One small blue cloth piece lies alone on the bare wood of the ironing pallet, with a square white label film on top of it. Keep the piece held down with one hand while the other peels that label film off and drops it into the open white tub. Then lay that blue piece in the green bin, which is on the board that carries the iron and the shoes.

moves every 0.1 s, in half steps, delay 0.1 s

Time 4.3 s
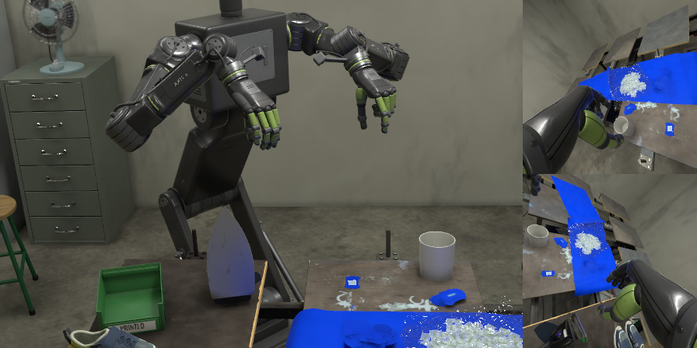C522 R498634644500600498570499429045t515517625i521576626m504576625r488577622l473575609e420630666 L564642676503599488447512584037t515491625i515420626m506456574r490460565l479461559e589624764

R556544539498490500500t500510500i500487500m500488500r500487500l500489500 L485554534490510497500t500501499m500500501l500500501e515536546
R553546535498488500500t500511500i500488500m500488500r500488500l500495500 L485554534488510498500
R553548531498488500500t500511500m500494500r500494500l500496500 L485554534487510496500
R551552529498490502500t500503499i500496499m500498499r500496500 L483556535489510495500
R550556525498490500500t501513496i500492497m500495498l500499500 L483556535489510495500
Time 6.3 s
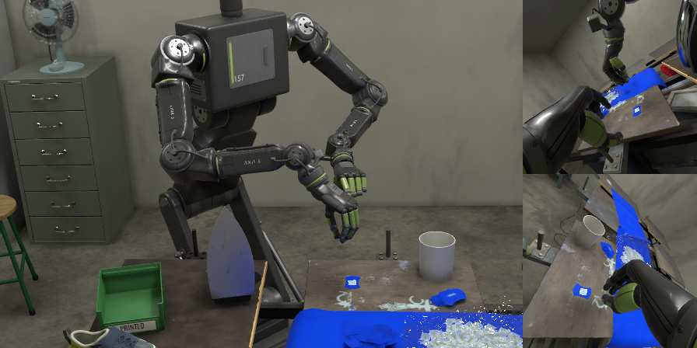C522 R543704654498600495593500463006t515536624i521557625m504556625r487557622l472559609e448658681 L550709700502581441491559580035t515487624i515419626m506456574r490460566l478460560e577665815

R514560484498492498500 L497550496487510496500e447540513
R512550486498494498500 L498542498490508497500
R509536491498496500500 L498530498492506497500
R505526495498496500500 L498522498495504497500
R502512498 Le497502492
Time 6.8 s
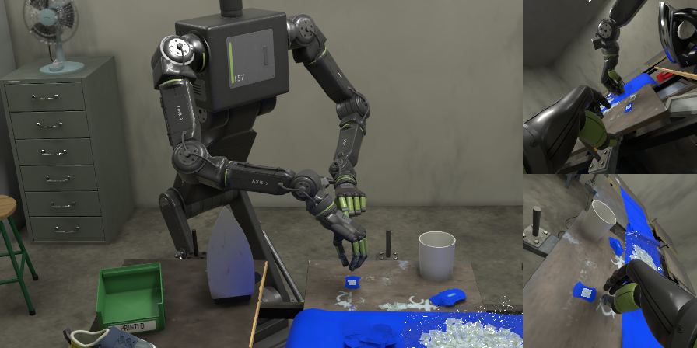C522 R547718650498600493595500468006t515536624i521557625m504556625r487557622l472559609e453659683 L549720699500575434499566575035t515487624i515419626m506456574r490460566l478460560e568672817

R500502498 L500500500
hold
hold
hold
hold
R498496502 L498496500
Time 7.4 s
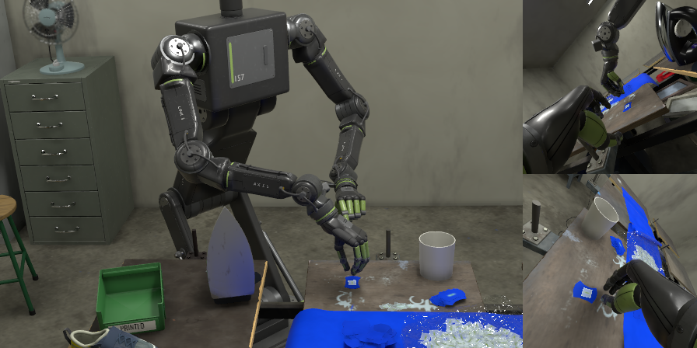C522 R547720649498600493595499469006t515536624i521557625m504556625r487557622l472559609e454659683 L549721699500574433500567574035t515487624i515419626m506456574r490460566l478460560e567672816

L496494503
R498496502 L496496503
hold
hold
hold
R497518505
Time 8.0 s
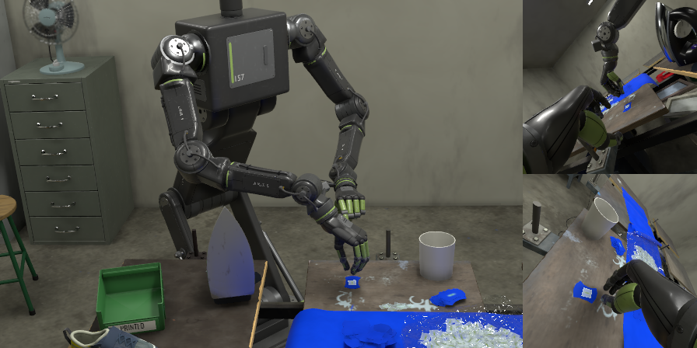C522 R547719649498600493595499469006t515536624i521557625m504556625r487557622l472559609e454659683 L549721699500575433500567575035t515487624i515419626m506456574r490460566l478460560e567672817

R497536508502502500500
R497542508
R497534506500502500500
R496520503
hold
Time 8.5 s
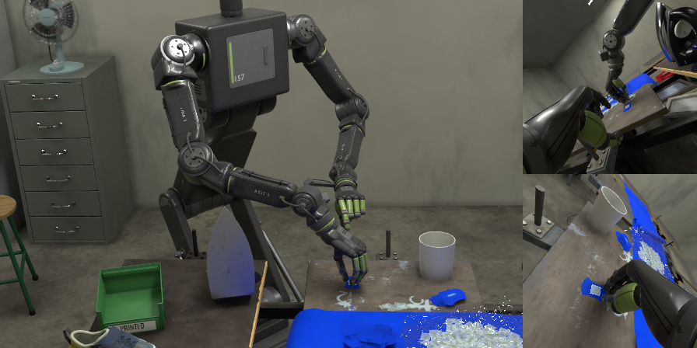C522 R546729651498600494595500468006t515536624i521557625m504556625r487557622l472559609e456662686 L549721699500574433500567574035t515487624i515419626m506456574r490460566l478460560e567672817

hold
R500496502
hold
R500500502
R498504502
R498506502
R498506500
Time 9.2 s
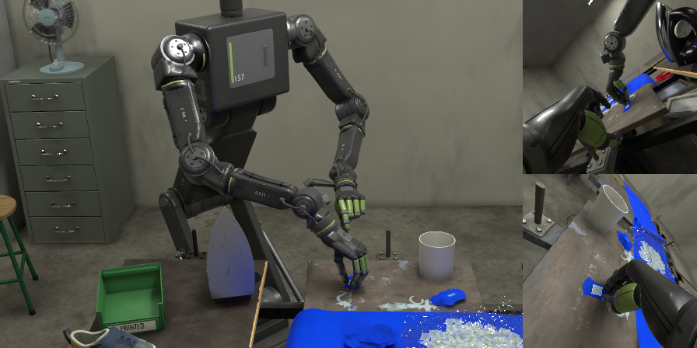C522 R547730651498600494595500468006t515536624i521557625m504556625r487557622l472559609e456662686 L549721699500574433500567574035t515487624i515419626m506456574r490460566l478460560e567672817

R498504500
R498504500
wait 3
R498502502
hold
R498504502
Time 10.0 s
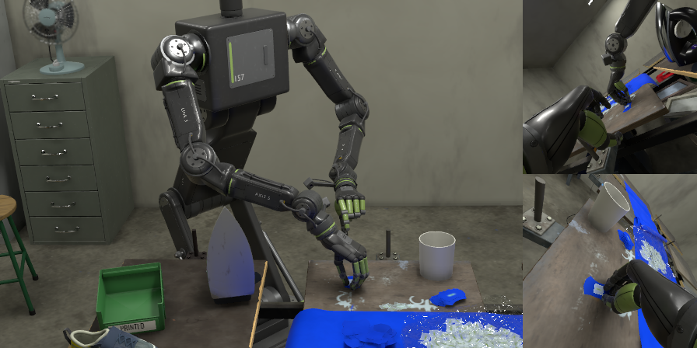C522 R547731651499600494595499468005t515536624i521557625m504556625r487557622l472559609e457662687 L549721699500574433500567574035t515487624i515419626m506456574r490460566l478460560e567672817

hold
R496506503
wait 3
R495506505i501501501
R495508511500500500500i501502501
R495508519
R494508529500500500500
R493508535
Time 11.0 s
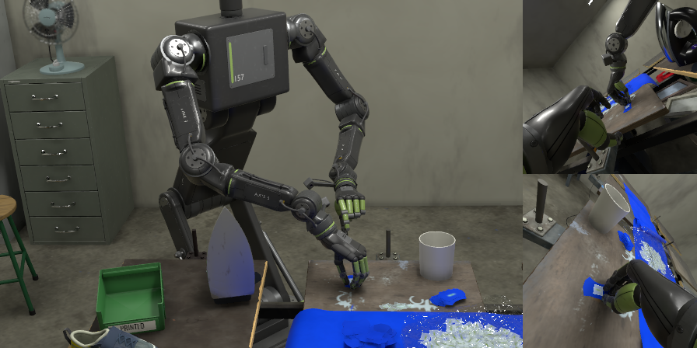C522 R547731653500600493595498467005t515537624i521556625m504556625r487557622l472559609e455664688 L549721699500574433500567574035t515487624i515419626m506456574r490460566l478460560e567672816

R493508539
R493508539
R493508539
R494508541t501500501i500503501
R494508541
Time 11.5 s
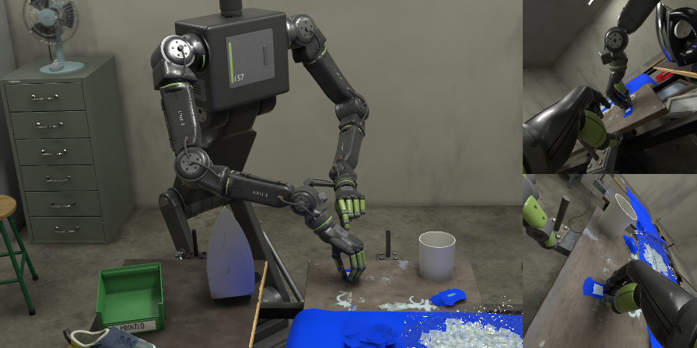C522 R546731661500600493594498467005t515537624i521556625m504556625r487557622l472559609e451667691 L549721699500574433500567574035t515487624i515419626m506456574r490460566l478460560e567672816

R493508539
R495508537
R495508533500502502500
R496508527i500502500
R496508517t501498500
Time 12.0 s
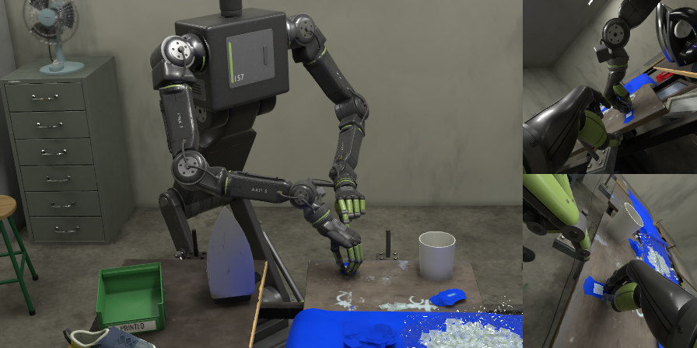C522 R546731669500600492594498467004t515538625i521557626m504556625r487557622l472559609e450670694 L549721699500574433500567574035t515487624i515419626m506456574r490460566l478460560e567672816

R495508511
Rt501497500i501501500
hold
hold
Rt501497501i500501501
L499506492
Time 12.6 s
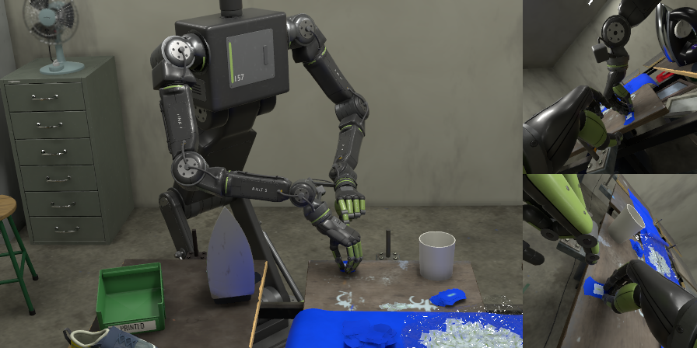C522 R546731671500600492594498466005t515537624i521557625m504556625r487557622l472559609e449670695 L549721699500574433500567574035t515487624i515419626m506456574r490460566l478460560e567672816

Ri500500501 L497520478498502500500
L495534466
L494542460
L494544456
L494544456
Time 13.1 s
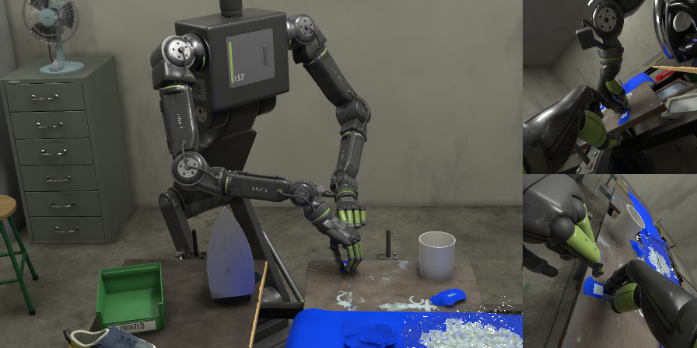C522 R546731671500600492594498466005t515536624i521556626m504556625r487557622l472559609e449670695 L548729692499574432500568574035t515487624i515419626m506456574r490460566l478460560e566673803

Ri500502500 L494542460
L495536466
R494508503 L497524476
hold
hold
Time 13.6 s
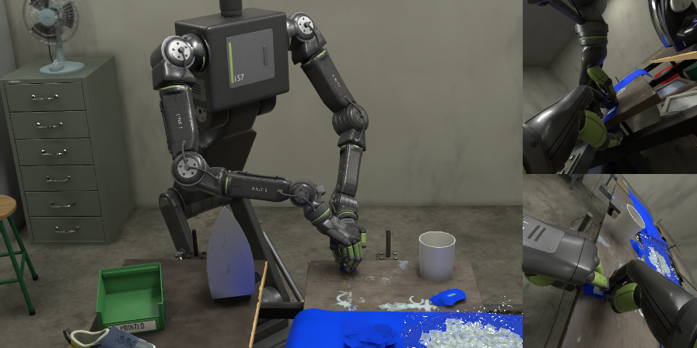C522 R546731671500600493594498466005t516537624i521558625m504556625r487557622l472559609e449670695 L547738683499574432501568574034t515487624i515420626m506456574r490460566l478460560e563673790

hold
L500500500
Li500498499
Rt500497501 L500500500
Ri500499500 L500502500i500497500
hold
L500500500
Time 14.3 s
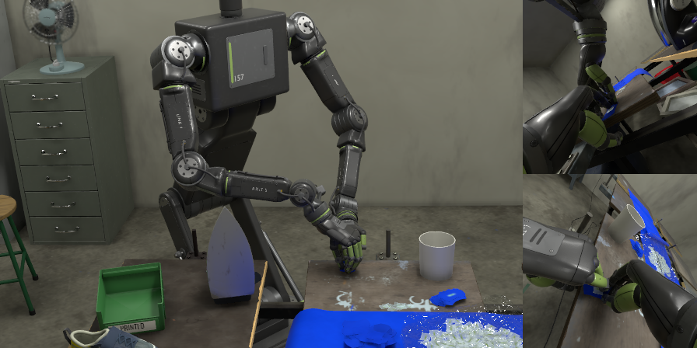C522 R546731671500600493594498466005t515537624i521558626m504556625r487557622l472559609e449670695 L547739683499574432501568574035t515487624i515419625m506456574r490460566l478460560e562673790

L500502500
hold
Li499499500
hold
Rt499497501
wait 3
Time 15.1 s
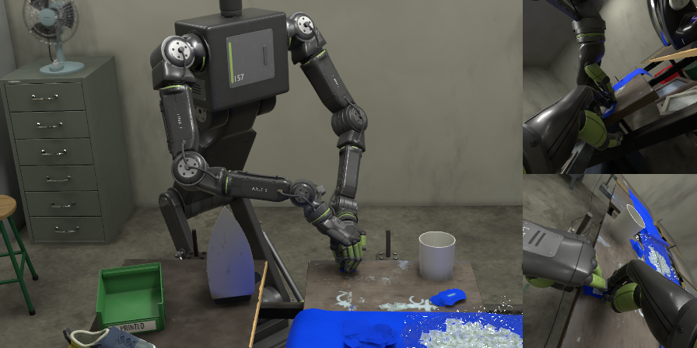C522 R546731671500600493594498466005t515537625i521557626m504556625r487557622l472559609e449670695 L547739683499574432501568574035t515488624i515419625m506456574r490460566l478460560e562673790

Rt499497500 L498500502
Ri500498499
L498500502i500499500
L500500502
L500502502
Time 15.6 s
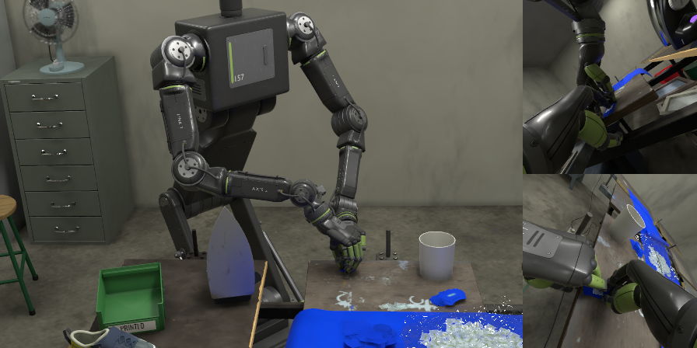C522 R546731671500600493594498466005t515536624i521557625m504556625r487557622l472559609e449670695 L547740683499574432500568574035t515488624i515418625m506456574r490460566l478460559e562673790

R494508503 Li501500500
hold
Li501502500
L498500500502502500500
Ri500499500
Rt500497501 Li500502501
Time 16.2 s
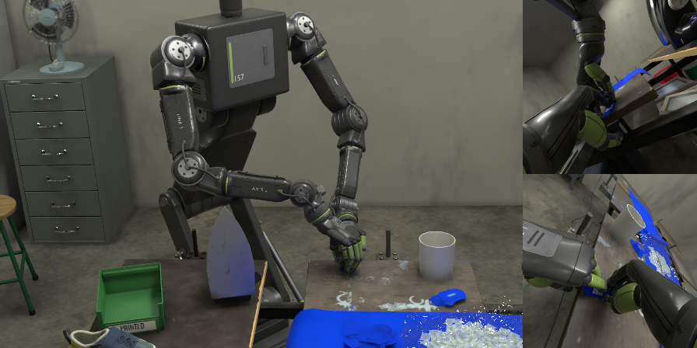C522 R546731671500600493594498466005t515536624i521557625m504556625r487557622l472559609e449670695 L547740683499574433501567574036t515488624i515417625m506456574r490460566l478460559e562673790

L498500502500500500500
L499500506i500503500
Rt500498501 L499502508498500500500t500497500
L499500508t500493500i500508499m500500498r500500498l501500499
L499498506498500500500t500496500i500505500m500500499r500500499l501501500
L501498506496500501500i500505500m500500501
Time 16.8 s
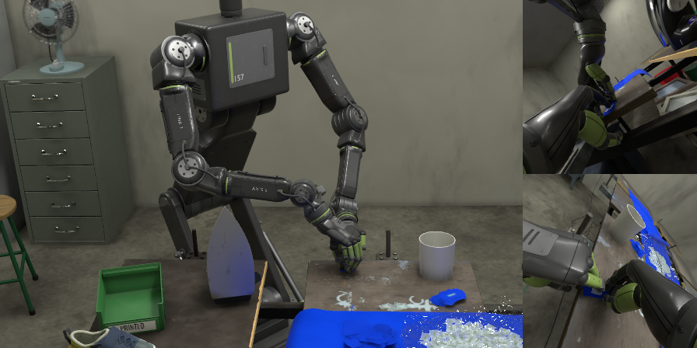C522 R546731671500600493594498466004t515537624i521556625m504556625r487557622l472559609e449670695 L547740684499573432501568573031t515484624i515419625m506456573r490460566l479460559e563673791

Ri500501500 L501498506496500499500t500498500i500505500m500500501r500500501l500500501
L501496506
L501496506496500501500t500497500i500505500
L501496506t499497500i500505500
Rt501497501 L499496504496500501500t499497500i500505500
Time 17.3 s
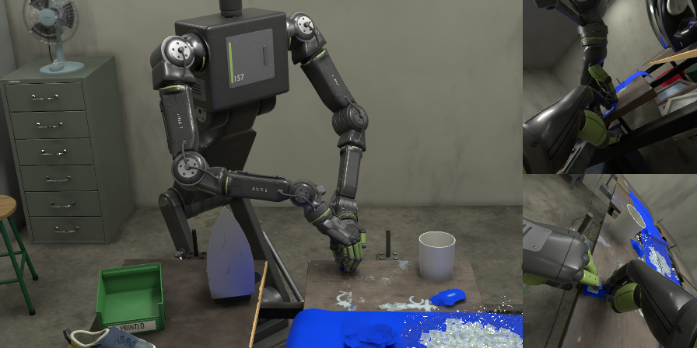C522 R546731671499600493594498467005t515537624i521557625m504556625r487557622l472559609e449670695 L548739686499570429501571570026t515481624i515423625m506456574r490460566l479461560e563673792

L499496506t500497500i500506500
Rt501496501 L499496506496500501500t500497500i500506500
L501494506496500501500t500497500i500506500
L501496506496500499500t500497500i500507499
L501496506496500499500t500502500i500507499
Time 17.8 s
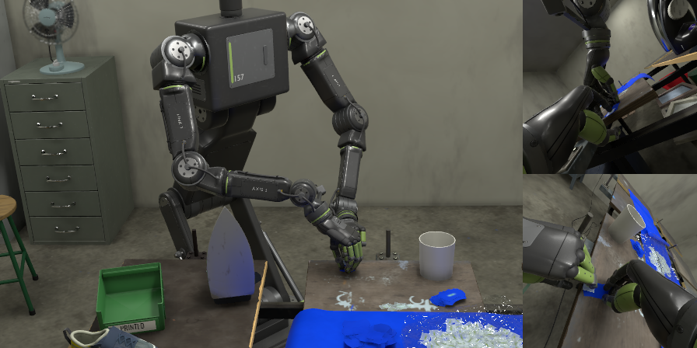C522 R546731671499600493594498467005t515537624i521557625m504556625r487557622l472559609e450670695 L548738687499568427501573568018t515476624i515429626m506457574r490460566l479461560e563673793

L501496506496500501500i500506500
L501496506496500501500
L501496506i500505500
L501496506496500501500i501507499
L501494504i501508499
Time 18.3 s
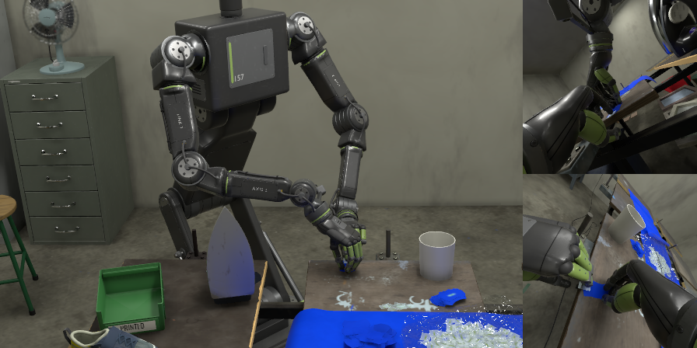C522 R546731671499600493594498467005t515537624i521557625m504556625r487557622l472559609e450670695 L548737688499565424501576565018t515479624i515435626m506457574r490460566l479461560e564673793

L498494500i501507500
L500494498
Rt502496501 L500494498i501506500
L500496498i501508499
Li501508499
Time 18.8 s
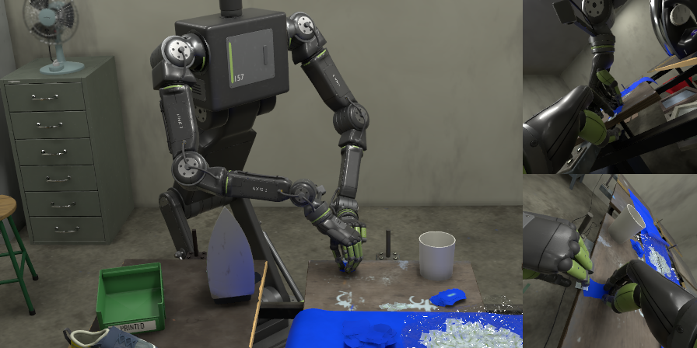C522 R546731671499600493594498467005t515537624i521557625m504556625r487557622l472559609e450670695 L548736688499565424501576565015t515479624i516441626m506457574r490460566l479461560e564673794

hold
L498500500t500494500i501507498r500500499l500500499
Li500503499r500499500
Lt500494500r500499500
Lt500495500r500500501
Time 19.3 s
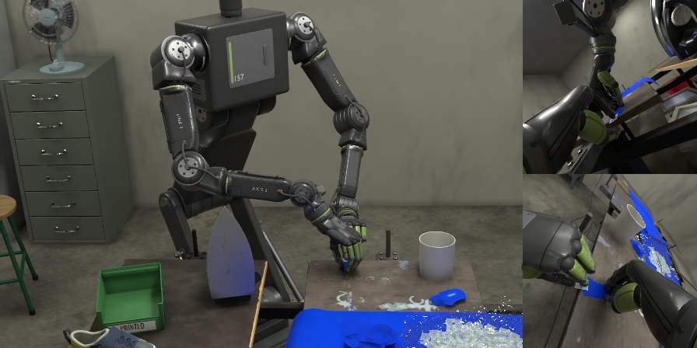C522 R546731671499600493594498467005t515537624i521557625m504556625r487557622l472559609e450670695 L548735688499564423501577564009t515475624i516445626m506457574r490460566l479461559e564673794

Lt500495500l500500501
Lt500495500
Lt500495500
Lt500495500r500500499
Lt500495500
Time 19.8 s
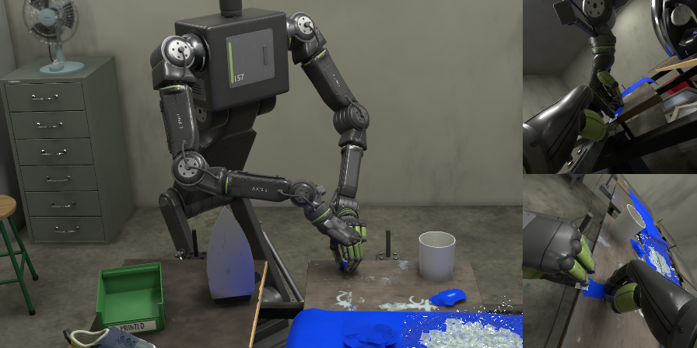C522 R546731671499600493594498467005t515537624i521557625m504556625r487557622l472559609e450670695 L548735688499564423501577564001t515467624i516444626m506456574r490460567l478461560e564673794

Lt500496500
Lt500496500
Lt500496500
Rt501496502 Lt500496500
Lt500496500
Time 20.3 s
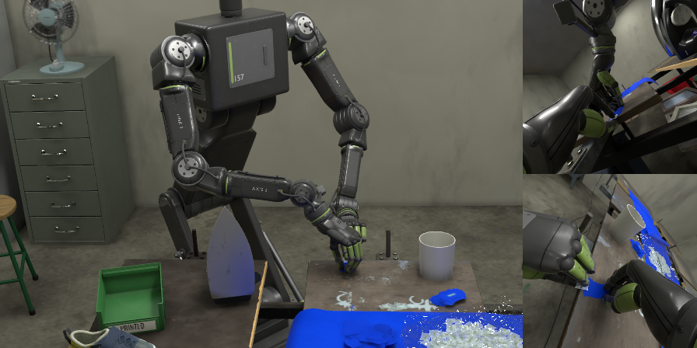C522 R546731671499600493594498467005t515537624i521557625m504556625r487557622l472559609e450670695 L548735688499564423501577564000t515461624i516444626m506456574r490460566l478461560e564673794

L498502500t500495500
Lt500495500
hold
Lt500496498i501509497l501500499
R494508503t502496500 L498502500t501493497i502512496m500500498r500500498l501500498
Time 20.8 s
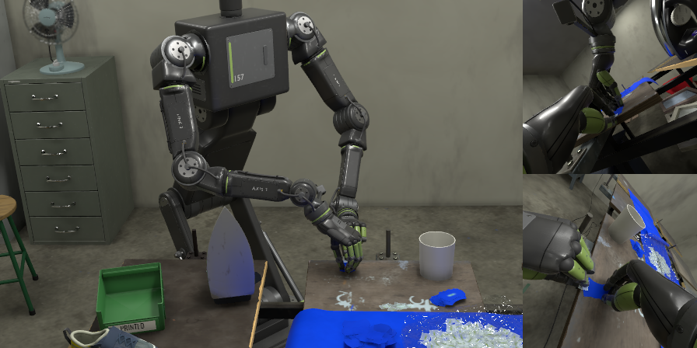C522 R546731671499600492594498467005t515537625i521557625m504556625r487557622l472559609e450670695 L548735688499564424501576564000t515457625i516443627m506456574r490460566l478461560e564673794

Lm500500497r500500497l500500497
L498500502m500500497
L499492508m500500497r500499498l500500498
Rt502496501 L500478514502498500500
R494508503 L502456514504494499500t501491497i502512496r500499499
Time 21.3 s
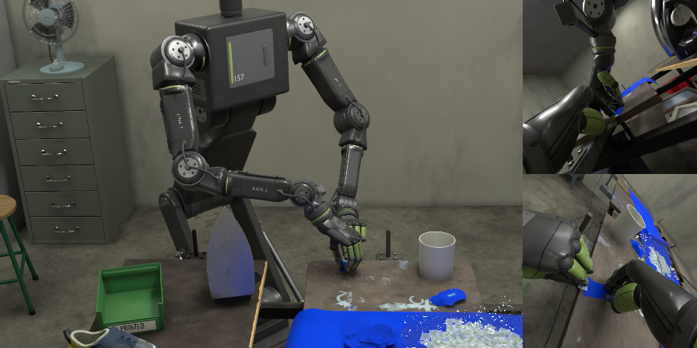C522 R546731671499600493594498467005t515537624i521557625m504556625r487557622l472559609e449670695 L548735689499565424501576565000t515458625i516444626m506456570r490459563l478461557e565673797

L504438514506490501500t501490497i502513496m500500498r500500498l500499499
L503426510508488503500t501489496i502514495l500499498
L503420508510488503500t501487495i503515494m500500498r500500498
L505422505508488501500t501486495i503516494m500500498
L506428503508488501500t501485494i503517493r499499498l500500499
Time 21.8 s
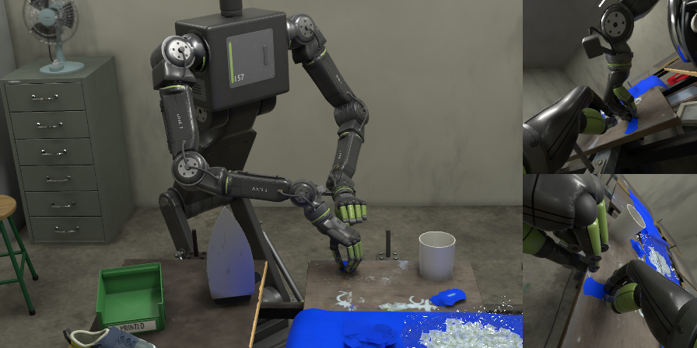C522 R546731671499600492594498467005t515537624i521557625m504556625r487557622l472559609e449670695 L550717692505571429492571570000t515458625i516445626m506456568r490459560l478460555e564675812

Rt501496501 L512434498510488501500t501484494i503519493m500499498e532482499
L528438486512484502500t501483493i503520492r500499498l500499498e557466474
L549448473517480504500t501482492i502521491m500499498
L563468461517482504500t501481492i499520491r500499498
L571486456515484504500t504483493i499519491m500500498l500500499
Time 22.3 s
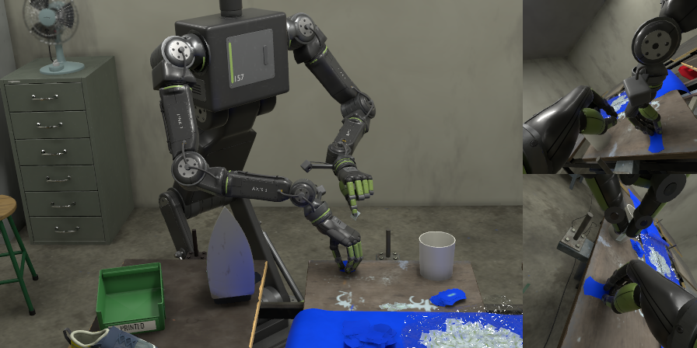C522 R546731671499600492594498467005t515536624i521557625m504556625r487557622l472559609e449670695 L559701688513578439480562576000t512454623i521450625m506455565r490458558l478459553e575667805

Ri500500501 L574496451513484504500
L576498449512484502500t508483493e522470440
L576498449512484502500m500500499r500499499l501499499
Rt501497501 L576498451512484502500
L574502451512484502500
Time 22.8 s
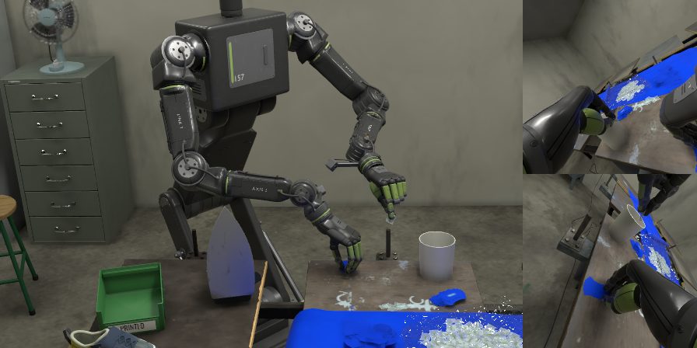C522 R546731671500600492594498467006t515536624i521556626m504556625r487557622l472559609e449670695 L580702675518585451467552579000t508454623i517449625m506455563r490457556l478458551e580660790

L574504453510486503500
L571510458508490501500
Ri501502500 L564516465506494499500e497476450
Rt501498501 L547516475
L534512483500498500500
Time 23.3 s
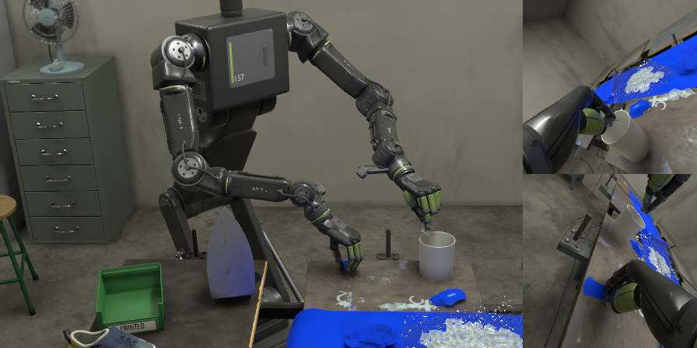C522 R546731671500600493594498466006t515536624i521556626m504556625r487557622l472559609e449670695 L599705664521589460459545579000t508454623i517449625m506455563r490457556l479458551e579654776

R494508503 L517508494
Ri500501500
R494506503 L500498502
hold
hold
Rt500497501i499500500
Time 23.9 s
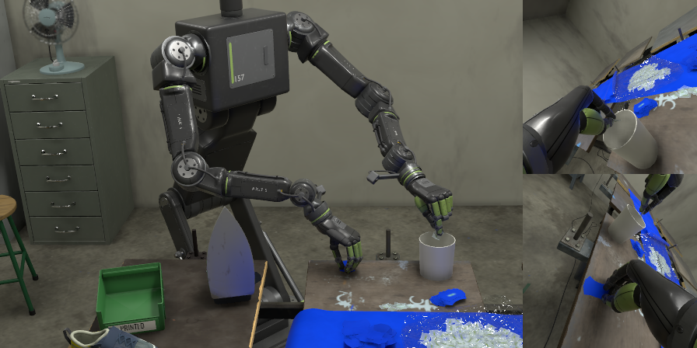C522 R546731671499600493594498466005t515537625i521558625m504556625r487557622l472559609e449670695 L602707662521589460458545579000t508454623i517449625m506455563r490457556l479458551e579654774

R496508503 Lt508485494i503516492
Lt508497499i501505497m500500503r500502503l500502502
Ri500499500 Lt507513501i499490500m500502508r500503507l501502506
Rt501496501 Lt506519502i497484501m500501507r500502508l500502505
Lt507520502i497483501m500499505r500501506
Lt502511501m500499504r500500504l500500502
Lt500503500i499497500m500500502
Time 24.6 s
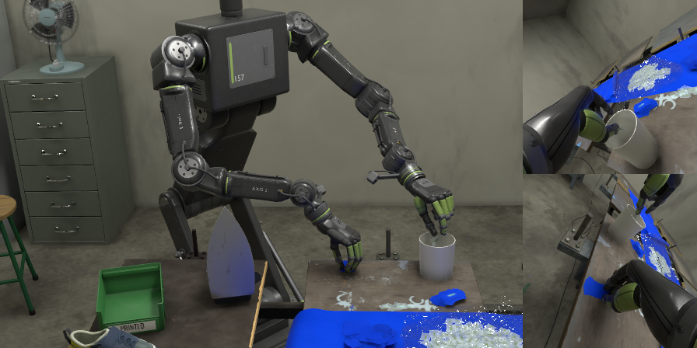C522 R546731671499600493594498466005t515537625i521557625m504556625r487557622l472559609e449670695 L602707662521589460458545579015t516474625i515433625m506455571r490460565l478460557e579654774

Li500501500m500500502l500500502
Lm500501501
hold
Rt501497500 Lm500500501l501500501
hold
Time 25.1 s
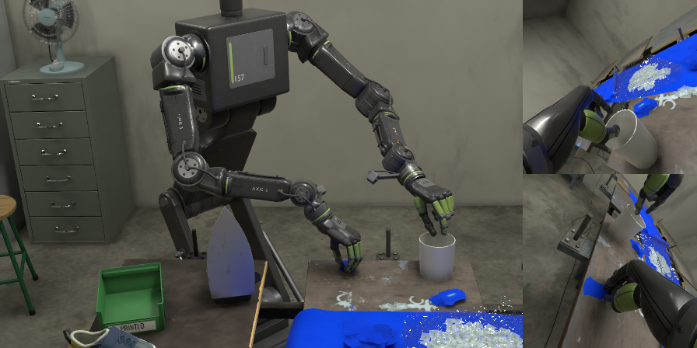C522 R546731671499600493594498466005t515537625i521557625m504556625r487557622l472559609e449670695 L602707662521589460458545579013t515474624i515433625m507457574r490459566l478460559e579654774

R494498503
R495478505500502498500 Ll500501501
R497462508495508495500 L497488505
R499462518490518487500t499502500 L494470513
R498472529486524484500t499491500i500512500m500512500r500511500l500508500 L491452525
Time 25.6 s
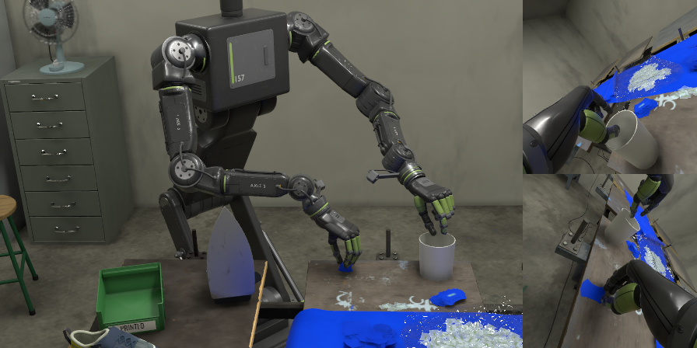C522 R545726672502600490593495462008t516534625i521557625m504556625r487557622l472559609e447671695 L602705663522589460458545579014t515474624i515433625m507456574r490459566l479461560e579653775

R501484532485526482500t499486500i500516500r500511499l500516500 L489440540
R500492530483526482500m500513500l499514500 L491438552
R500498528483526482500m500508500r500508500l500509500 L495446563e541474559
R500498528483528482500 L498454569
R500498528483528482500i500501500 L500460573
